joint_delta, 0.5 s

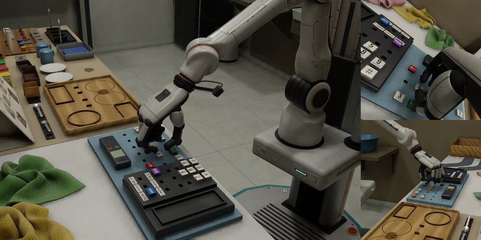R joints 12 1 119 -6 26 -7, 606 -97 35, 1 0 -100, 98 -21 1, 7, tips 24 46 155, 25 87 156, 9 61 105, -14 57 94, -30 56 84. Torso joints 324. Camera 1193 679 655, -57 -67 -47, -77 64 2

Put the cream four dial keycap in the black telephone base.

R502513497514489488499t500501500i500499501m500500499r500500500l501499501
